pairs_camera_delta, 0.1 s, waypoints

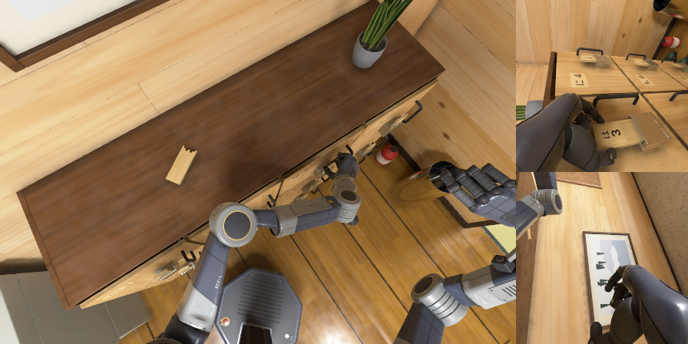R 364 -5 521, -39 -72 57, -83 1 -56, 33, tips 15 14 110, 15 80 110, 6 44 74, -10 41 66, -22 39 60. L 250 -26 915, -36 -32 87, -84 52 -16, 25, tips 15 -19 124, 15 -74 125, 6 -45 63, -10 -42 56, -22 -41 51. Camera 2035, 1 -29 -96

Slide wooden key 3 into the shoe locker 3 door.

R: position x=+0 y=+1 z=+1 rotation rx=-0.6 ry=+0.0 rz=+0.0 grip=-1 thumb thumb_x=+0 thumb_y=+0 thumb_z=+0 middle middle_x=+0 middle_y=+0 middle_z=+0 ring ring_x=+0 ring_y=+0 ring_z=+0 little little_x=+0 little_y=+0 little_z=+0 | L: position x=+0 y=+6 z=+17 rotation rx=+0.0 ry=+0.6 rz=-0.1 grip=-15 thumb thumb_x=+1 thumb_y=-14 thumb_z=-3 index index_x=+2 index_y=+15 index_z=-3 middle middle_x=+0 middle_y=+1 middle_z=+0 ring ring_x=+0 ring_y=+0 ring_z=+0 little little_x=+0 little_y=+0 little_z=+0
